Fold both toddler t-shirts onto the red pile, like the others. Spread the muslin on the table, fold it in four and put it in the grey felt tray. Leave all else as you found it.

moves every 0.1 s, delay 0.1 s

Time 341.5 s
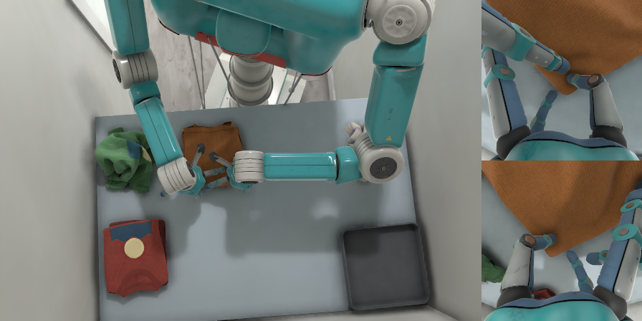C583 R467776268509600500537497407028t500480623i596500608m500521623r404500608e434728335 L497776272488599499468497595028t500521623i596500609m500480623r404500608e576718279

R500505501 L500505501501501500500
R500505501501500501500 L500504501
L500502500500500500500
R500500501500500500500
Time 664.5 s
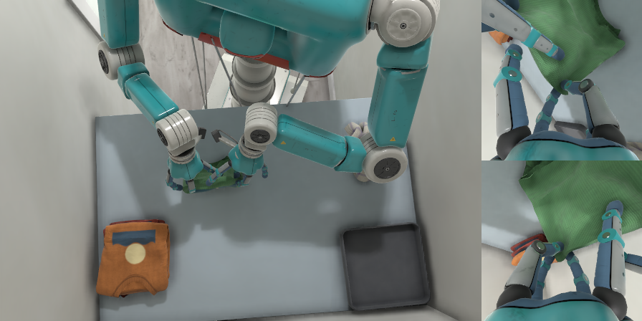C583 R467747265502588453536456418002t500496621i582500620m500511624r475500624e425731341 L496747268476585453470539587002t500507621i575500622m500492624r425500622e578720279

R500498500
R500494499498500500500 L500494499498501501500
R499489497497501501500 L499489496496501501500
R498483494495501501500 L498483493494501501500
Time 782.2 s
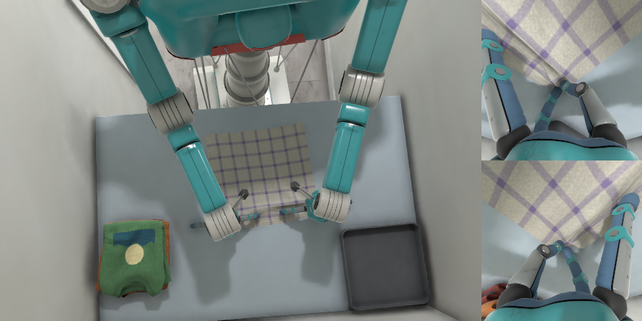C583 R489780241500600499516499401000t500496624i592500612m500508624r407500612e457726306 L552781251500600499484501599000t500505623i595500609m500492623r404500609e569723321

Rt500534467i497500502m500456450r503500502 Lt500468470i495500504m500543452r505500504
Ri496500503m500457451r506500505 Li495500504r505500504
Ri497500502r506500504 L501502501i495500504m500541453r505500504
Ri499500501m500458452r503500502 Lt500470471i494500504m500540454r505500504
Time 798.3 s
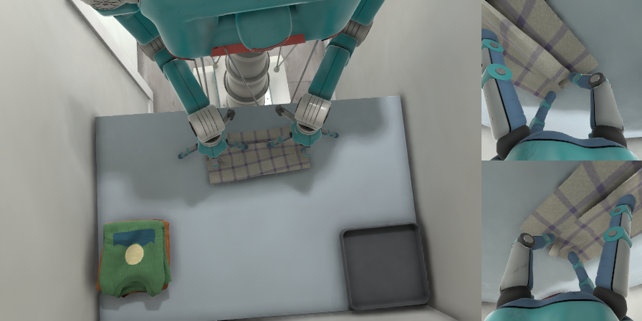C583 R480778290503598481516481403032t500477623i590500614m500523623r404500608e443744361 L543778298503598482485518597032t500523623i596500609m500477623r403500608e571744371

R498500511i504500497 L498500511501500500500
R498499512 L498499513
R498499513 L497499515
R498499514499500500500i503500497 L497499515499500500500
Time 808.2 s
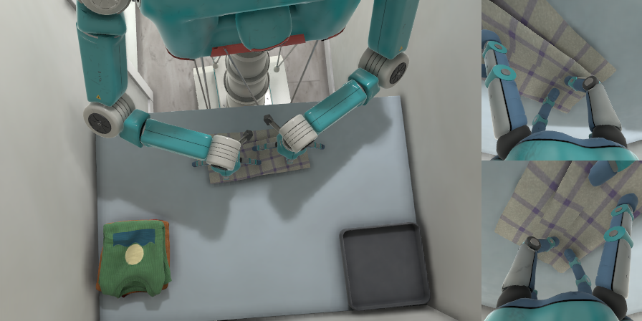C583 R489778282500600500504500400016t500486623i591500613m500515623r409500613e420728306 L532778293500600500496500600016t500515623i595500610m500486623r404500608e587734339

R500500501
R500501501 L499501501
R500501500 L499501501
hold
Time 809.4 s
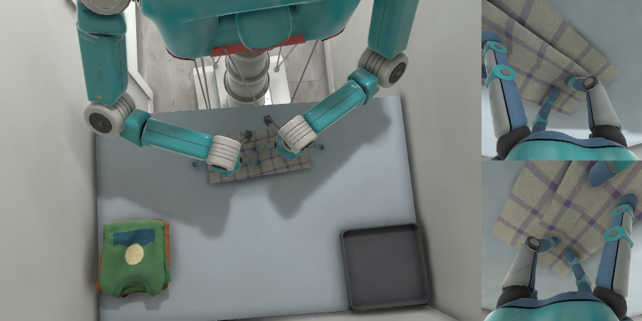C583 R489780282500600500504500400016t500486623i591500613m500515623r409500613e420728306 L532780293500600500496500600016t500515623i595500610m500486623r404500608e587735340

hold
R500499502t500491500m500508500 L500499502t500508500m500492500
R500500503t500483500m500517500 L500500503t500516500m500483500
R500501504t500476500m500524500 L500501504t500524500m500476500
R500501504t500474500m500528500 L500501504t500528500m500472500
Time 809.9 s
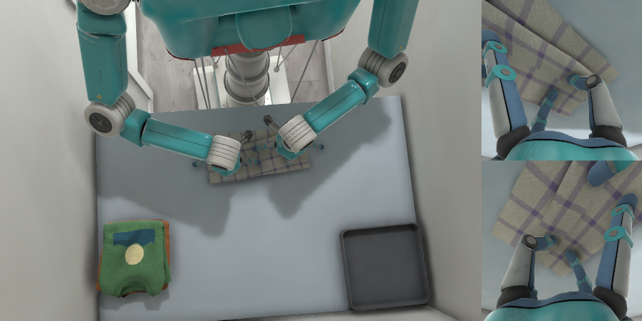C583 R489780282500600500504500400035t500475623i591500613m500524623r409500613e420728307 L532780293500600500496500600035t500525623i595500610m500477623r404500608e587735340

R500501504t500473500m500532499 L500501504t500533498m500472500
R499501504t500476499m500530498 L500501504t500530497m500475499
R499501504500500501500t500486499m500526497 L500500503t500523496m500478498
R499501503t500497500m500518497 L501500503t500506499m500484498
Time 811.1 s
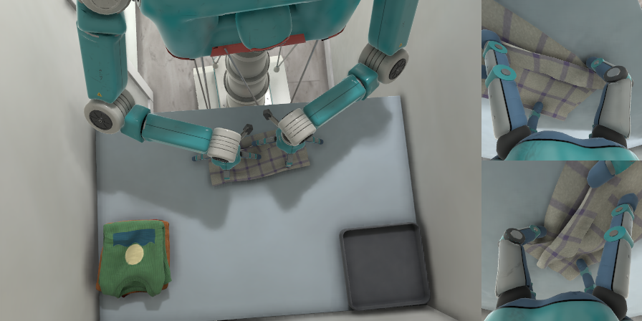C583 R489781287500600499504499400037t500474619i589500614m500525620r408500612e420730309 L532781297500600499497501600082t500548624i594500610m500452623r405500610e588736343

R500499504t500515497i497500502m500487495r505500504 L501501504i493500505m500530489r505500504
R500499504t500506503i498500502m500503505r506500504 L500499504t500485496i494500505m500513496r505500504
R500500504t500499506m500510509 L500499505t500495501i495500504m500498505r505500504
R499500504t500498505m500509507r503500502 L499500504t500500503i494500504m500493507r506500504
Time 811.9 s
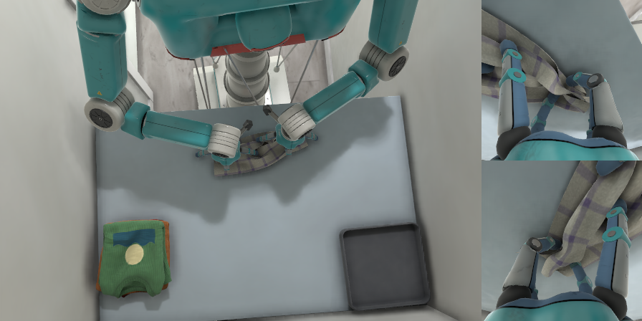C583 R489781289500600500504500400009t500491620i584500618m500513619r418500619e419730310 L532781300500600499496501600018t500517620i582500620m500486619r417500618e589737345

R499501504t500498502i502500498m500502502 L500501504t500501502i508500494m500499502r497500498
R499501505i503500498r495500497 L500501504i509500494m500499502r494500496
R499501505i504500497m500503502r495500497 L500501505t500502502i508500494m500498502r493500496
R499501505t500497502i505500497r495500497 L500501505i508500494r494500496
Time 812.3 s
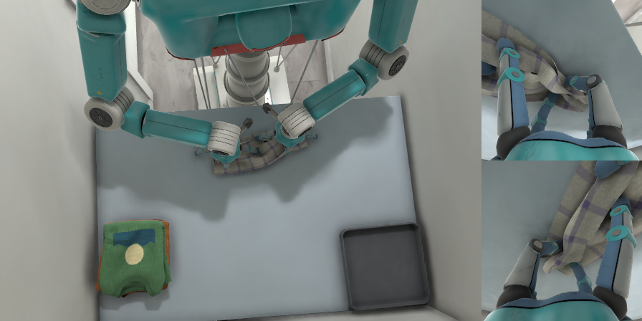C583 R489781291500600499504499400008t500493621i587500616m500514620r412500616e419731311 L532781301500600499496501600016t500515621i587500616m500486620r415500617e589737346

R499501504i504500497m500503502r496500497 L500501504m500498502r495500496
Ri503500498r496500496 Li505500496r496500497
Ri503500497
Rr497500497 Lt500502501i502500498r497500498
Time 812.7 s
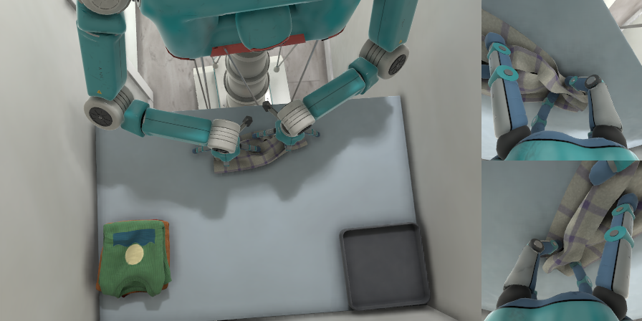C583 R489781292500600499504499400010t500492622i591500613m500515621r409500613e419731311 L532781302500600499496501600018t500516622i593500611m500485621r408500612e589737346

Lm500498501
Rt500497501 Lr499500499
Li502500498
R500501501 L501501501r499500499
R500499501r496500496 L501499501
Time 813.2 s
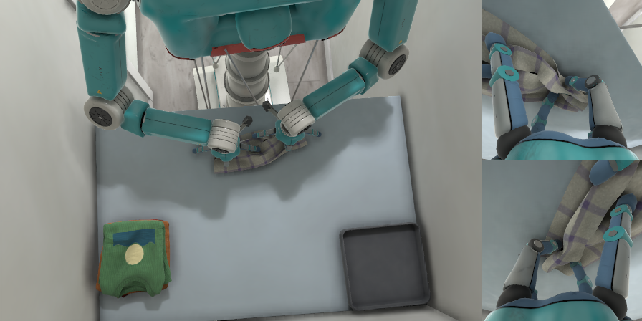C583 R489781292500600499504499400010t500491622i591500613m500515621r409500613e419731311 L532781302500600499496501600018t500516622i592500613m500485621r407500611e589737346

R500498501 L500498501t500502501
R500497501m500502501 L500498501
Ri504500496 L500497501
hold
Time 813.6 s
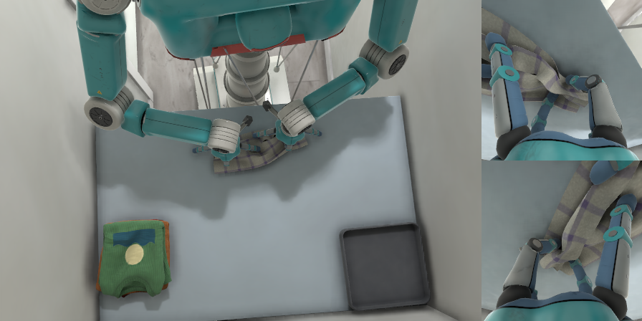C583 R489780292500600500504500400014t500489622i591500613m500516622r409500613e419731311 L532781303500600500496500600021t500518623i592500613m500484622r406500611e589737346

hold
L500499500
hold
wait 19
R500497500499500500500t500499500 L500498500499500500500t500501500i502500498
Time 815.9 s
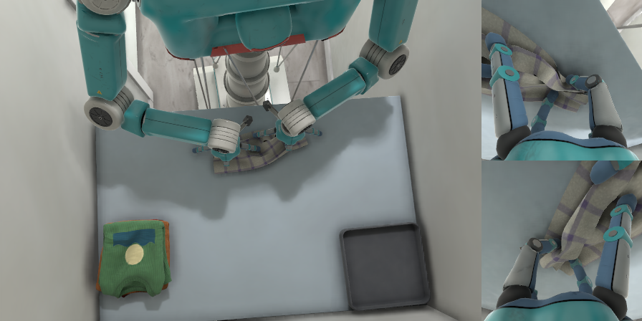C583 R489780292500600500504500400014t500489622i591500613m500517622r409500613e419731311 L532780303500600500496500600021t500518623i592500613m500483622r406500611e589737346

R500496501497500500500t500495501i505500496m500502501r495500496 L500497500497500500500t500502500m500497501r499500499
R499495501495500499500t500491501m500504501 L499495501494500500500t500503500m500496501r498500498
R499493501494500499500t500491501i505500496m500505501r495500496 L499493501492500500500t500503501m500495501r498500498
R499491500493500500500 L500491500491500499500t500502500
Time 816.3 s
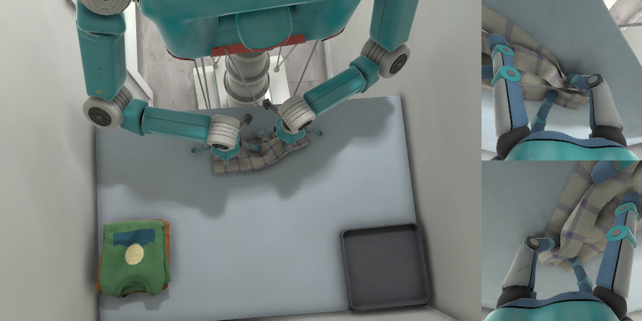C583 R489778292501600494504494400025t500481623i595500610m500520623r405500610e418731312 L532779303500600492496508600027t500520623i590500614m500480623r405500609e590738348

R500490499491500500500t500497500m500502500 L500490498490500499500
R500488498490500500500 L500488497490500500500
R499486496490500500500 L500487495490500500500
R499484493490500499500 L501485492489500500500
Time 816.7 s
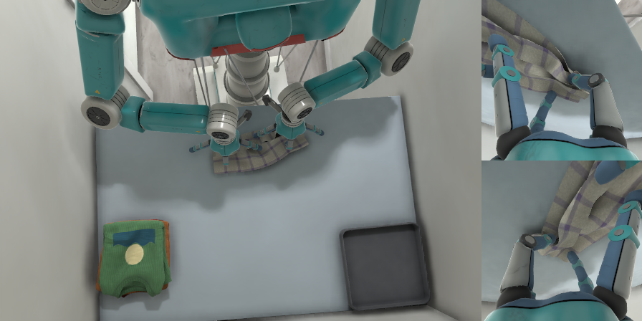C583 R488774290501598480504480402030t500479623i596500609m500522623r404500609e417730312 L532774301501597477496523597030t500521623i590500614m500478623r404500609e592738349

R499483489490500499500 L502483489489500500500
R499483486490500500500 L503482486490500499500
R499483484490500500500 L502482484490500499500
R498485484491500500500 L502485484491500500500
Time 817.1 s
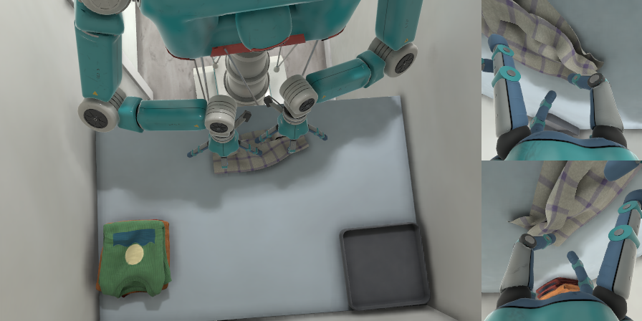C583 R488768285502594467503467406030t500478623i596500609m500522623r404500609e416729310 L533768295502593464497536593030t500521623i590500614m500478623r404500608e594737347

R498487483493500500500 L502487484493500500500
R499488482 L503488482
R500489480e500491488 L503489480
R499490479e500490487 L503490479
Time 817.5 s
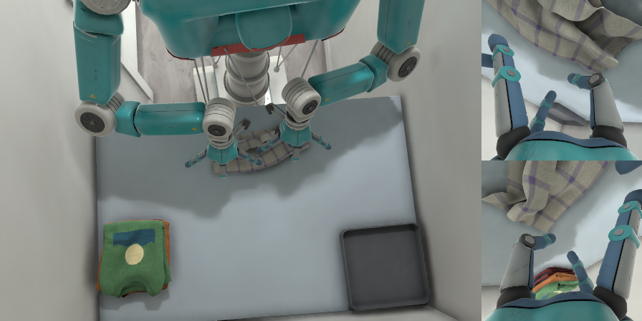C583 R488762277502591460503460409030t500478623i596500609m500522623r404500609e415727306 L534762288502590457497543590030t500521623i590500614m500478623r404500608e594735344

R499490478 L503490479
R500490477 L503490477
R500491476 L502491476e499491483
R500492474 L503492474e499490483
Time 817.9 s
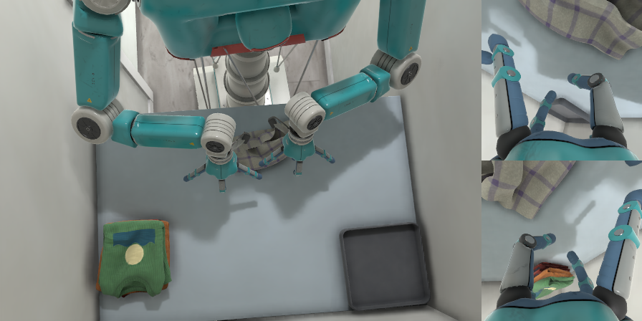C583 R488758267502592460503460409030t500478623i596500609m500522623r404500609e416723301 L535759278502590457496543590030t500521623i590500614m500478623r404500608e594732338

R500493473 L504493473e498491484
R500494474 L503495475e497491486
R499495477 L503496478
R499496483 L502496483
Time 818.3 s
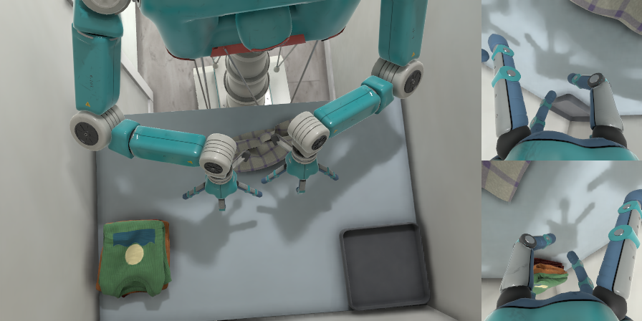C583 R488756254502592460503460408030t500478623i596500609m500522623r404500609e417718296 L537756265502590457497543590030t500521623i590500614m500478623r404500608e592727329

R500498488 L501497488
R500498494 L501498494
hold
L500499501
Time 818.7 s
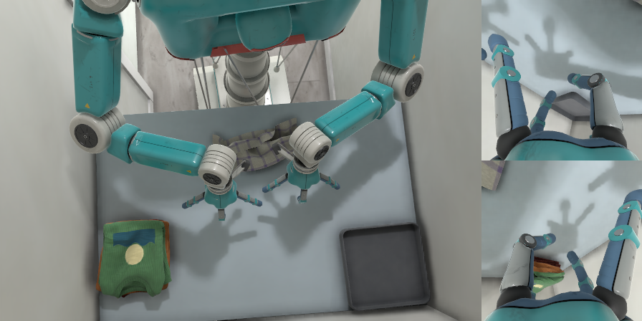C583 R487756251502592460503460409030t500478623i596500609m500522623r404500609e418717295 L537756262502590457497543590030t500521623i590500614m500478623r404500608e592726327

hold
R500499501
hold
L500499503499499500500
L499499508
L499500514500498501500
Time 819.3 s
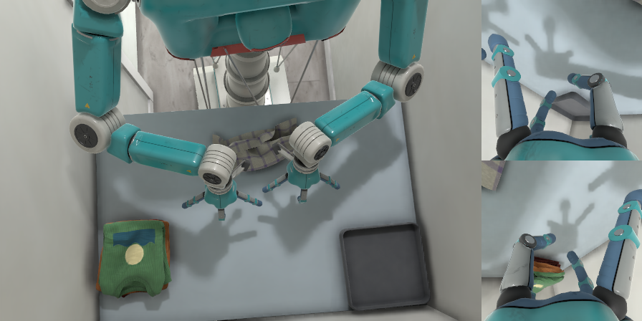C583 R487756251502592460503460409030t500478623i596500609m500522623r404500609e418717295 L537756262502590456496544590030t500521623i590500614m500478623r404500608e592727328

L499500520500496502500
L498502525499495502500
L498503529499494502500
L498504531499494503500
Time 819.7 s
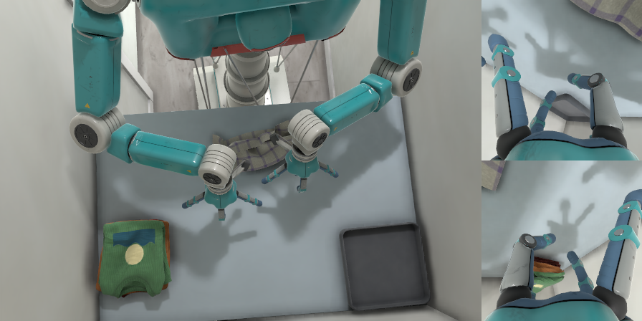C583 R488756251502592460503460409030t500478623i596500609m500522623r404500609e418717295 L536757271502590456490544589030t500521623i590500614m500478623r404500608e592731335

L497504531499494503500
L497505531499494503500
L497506530499494503500e503509521
L498506530500494503500
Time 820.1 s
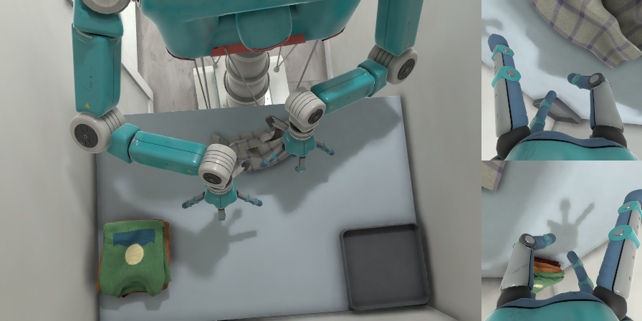C583 R487756251502592460503460409030t500478623i596500609m500522623r404500609e418717295 L535760285502589455479545587030t500521623i590500614m500478623r404500608e593736345

L499506530502493503500
L499507530503493504500
L499509530503492505500
L500510529504492505500
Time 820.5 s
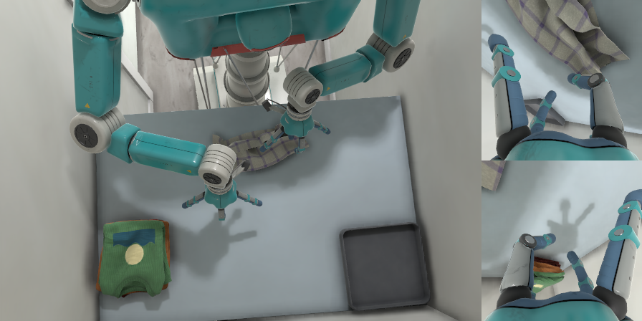C583 R487756251502592460503460409030t500478623i596500609m500522623r404500609e418717295 L535763296502590457469542586030t500521623i590500614m500478623r404500608e593739353

L501511528504492505500
L501512525504494504500
L501513522504497502500
L501512517504499500500e504501511
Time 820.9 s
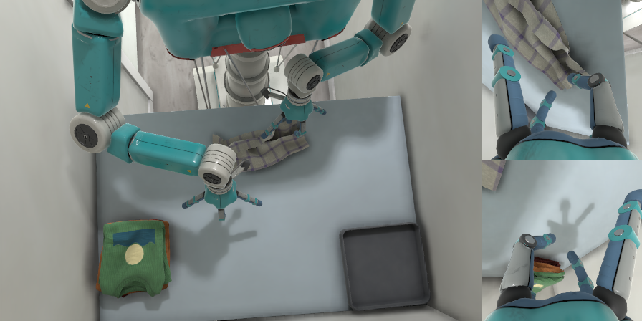C583 R487756251502592460503460409030t500478623i596500609m500522623r404500609e418717295 L535769309500593463457533584030t500521623i590500614m500478623r404500608e593742367

L501509512504499500500
L500506507
hold
L500499501
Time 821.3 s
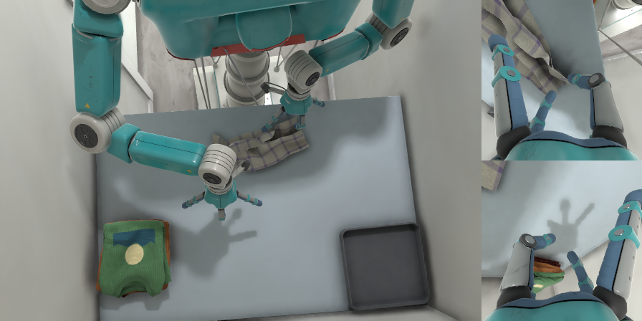C583 R487756251502592460503460409030t500478623i596500609m500522623r404500609e418717295 L535773313500594467456530585030t500521623i590500614m500478623r404500608e594742369

hold
hold
R500499502 L501496496499499500500t500502501m500498500
R500499504 L502493491497497500500
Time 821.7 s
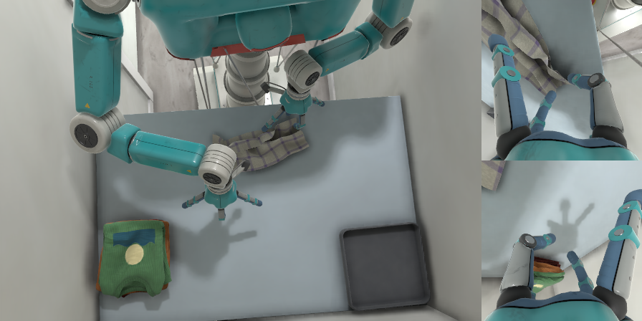C583 R488756251502592460503460409030t500478623i596500609m500522623r404500609e418717295 L536772313500594466455530584030t500522623i590500614m500478623r404500608e594742369

R500499506499499500500 L502489485495495501500t500502500
R500499507 L503486480494494502500
R501499509500498500500 L504484476493492502500
R501500510 L505482474492491502500
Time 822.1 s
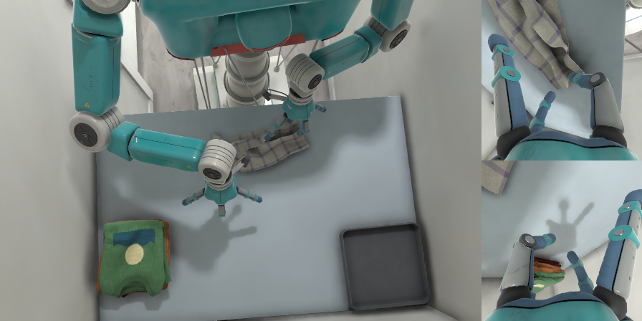C583 R488756254502591459505459409030t500478623i596500609m500522623r404500609e417718296 L537767304502591459447536577034t500523623i590500614m500476623r404500608e592742366

R502500511500499500500 L505482474492491503500e497499487
R502500512500498500500 L506482475492492503500e499498488
R503500514500497500500 L507483475492492505500e500498492
R503500514500497500500 L507484476492492507500
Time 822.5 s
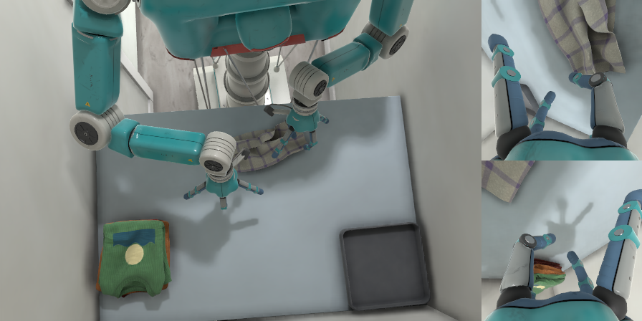C583 R489756259504591459508459409030t500478623i596500609m500522623r404500609e417719297 L540760293503586449436541565034t500524623i590500614m500476623r404500608e591741361

R505500515500497500500 L507484477492493507500
R506500516500497500500 L507484477492493507500
R507500517500497499500 L508484477491493508500
R508500517500497499500 L508484478491493508500
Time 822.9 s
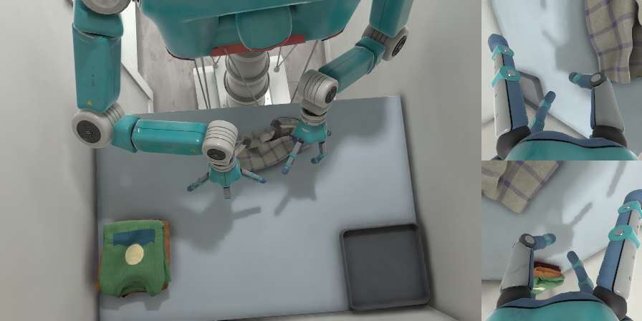C583 R491757266506591460512459409030t500478623i596500609m500522623r404500609e417721299 L543753282499579439425540552034t500524623i590500614m500476623r404500608e591741360

R509500518500497500500 L509484479492493508500
R510500519500497500500e506503501 L509485479492493508500e502499496
R511501519500497500500 L508485479491493508500e502499496
R512501519500497500500 L508485480491493508500
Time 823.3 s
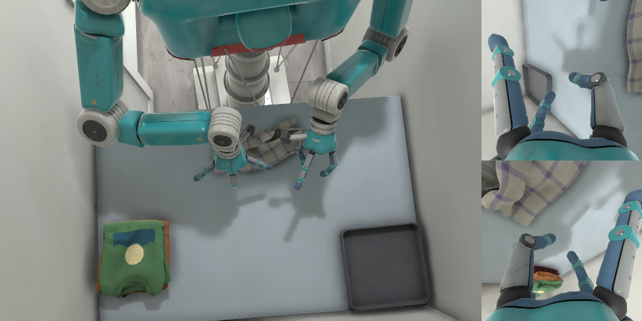C583 R495758274508591460516459410030t500478623i596500609m500522623r404500609e420723300 L547747272497571429415536539034t500524623i590500614m500476623r404500608e592741358

R512501519500497499500 L507485480492493508500
R512501520500497499500 L507485481492493508500
R513501520501497500500 L507485480492495508500
R516502521501497500500 L508485480492497509500
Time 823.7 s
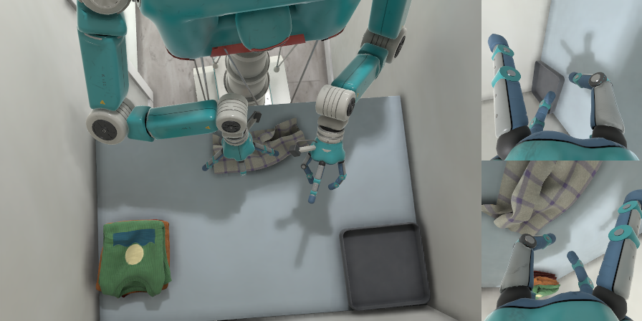C583 R500758281510591460519459411030t500478623i596500609m500522623r404500609e423725302 L549741264497562422409530527034t500524623i590500614m500476623r404500608e590741358

R519503522501497500500 L508483479493498509500
R521504523502497500500 L507482478493498509500e504496490
R523505523502496499500 L507482477492499510500
R525506524502496499500 L508482478492499510500
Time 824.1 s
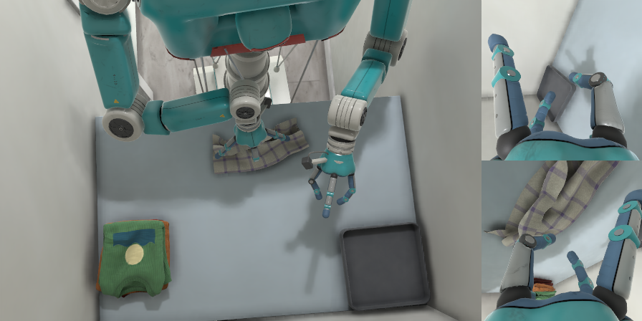C583 R510761292513592463524461411030t500478623i596500609m500522623r404500609e433728305 L553733253490551415404518522034t500524623i590500614m500476623r404500608e591739354

R526506524501497500500 L507483481493499509500
R526506523501497500500e525503506 L505485484493499509500
R526507523502496499500 L504489487493498510500
R526508522502496499500 L503492491493498509500
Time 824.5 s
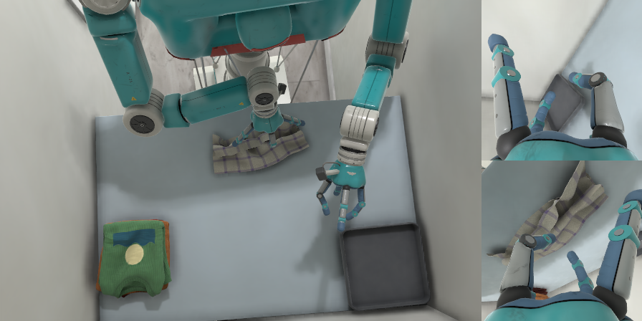C583 R520764301514593465528463411030t500478623i596500609m500522623r404500609e441730307 L555727246486542410402508519034t500524623i590500614m500476623r404500608e591739352

R524510521501497500500 L502496496495499506500
R522512520501497500500 L501498499497500504500
R520513517501497500500
R517513514501497500500
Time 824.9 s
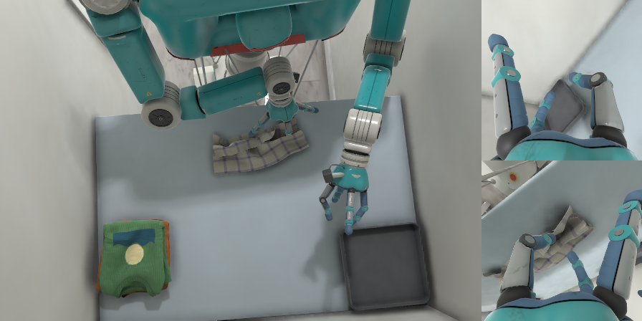C583 R531770310516593468532465412030t500478623i596500609m500522623r404500609e452732313 L556726244484534408402500517034t500524623i590500614m500476623r404500608e590740353

R513510511501497500500
R509507507
R504503504
hold
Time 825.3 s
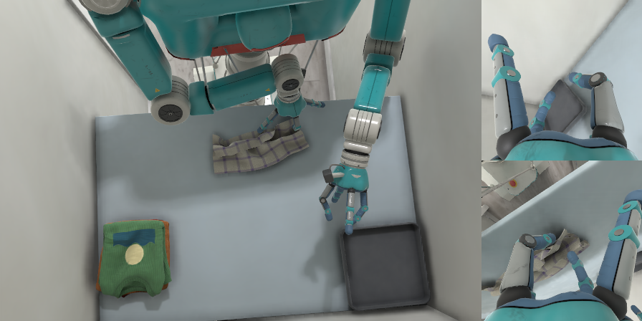C583 R535773313517594470535465413030t500478623i596500609m500522623r404500609e456732315 L556726244484534408401500517034t500524623i590500614m500476623r404500608e590740353

hold
R500499500
hold
R500500500501500501500
R500501500502500501500
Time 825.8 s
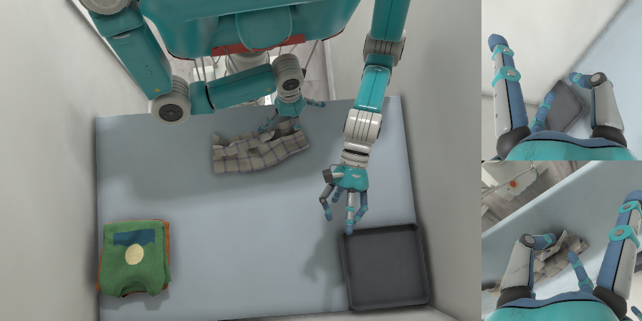C583 R535773313517594470535466413030t500478623i596500609m500522623r404500609e456732315 L556726244484534408401500517034t500524623i590500614m500476623r404500608e590740353

R500502499503499501500
R500504499505499502500
R500505498506500503500
R501505498506500502500
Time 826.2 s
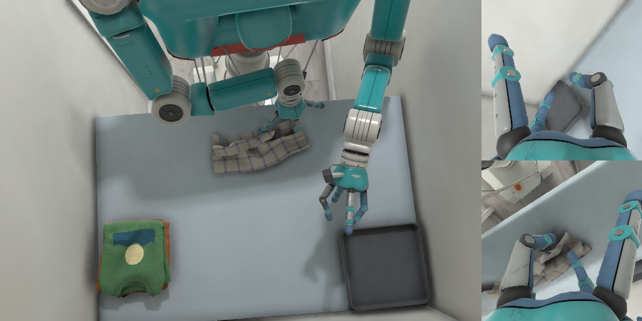C583 R535775313514596476536472411030t500478623i596500609m500522623r404500609e456732315 L556726244484534408401500517034t500524623i590500614m500476623r404500608e590740353

R501505498505500502500
R501505498504500502500e503497497
R501504498503500502500
R500502499502500501500
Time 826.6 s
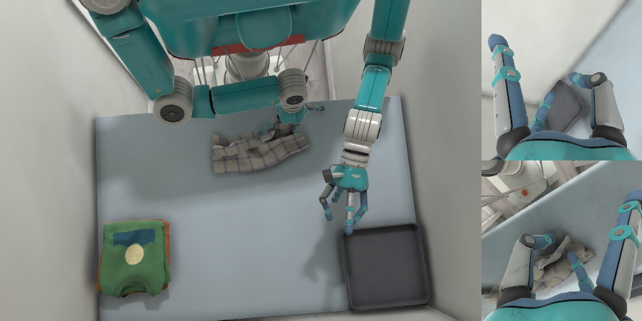C583 R536778312511598483537480409030t500478623i596500609m500522623r404500609e458731314 L556726244484534408401500517034t500524623i590500614m500476623r404500608e590739353

R500500500
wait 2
R500499500
Rt500505500m500496500
Rt500506500m500495500
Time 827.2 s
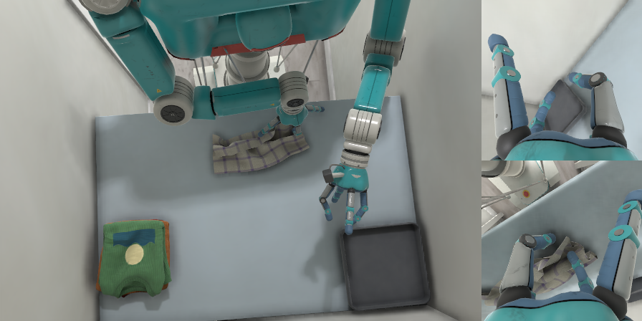C583 R536779312511598484537481409030t500479623i596500609m500522623r404500609e458731314 L556726244484535408401500517034t500524623i590500614m500476623r404500608e590740353

R500500500t500506500m500495500
Rt500506500m500495500
R500499500t500506500m500495500
Rt500506500m500495500
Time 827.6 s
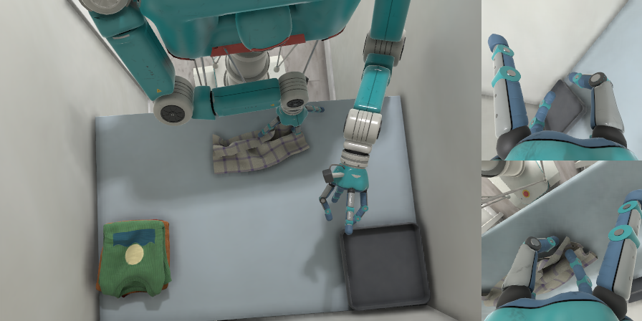C583 R536779312511598484537481409015t500487624i596500609m500516623r404500609e458731314 L556726244484535408401500517034t500524623i590500614m500476623r404500608e590740353

Rt500506500m500494500
Rt500506500m500494500
Rt500506500m500494500
Rt500506499m500494499
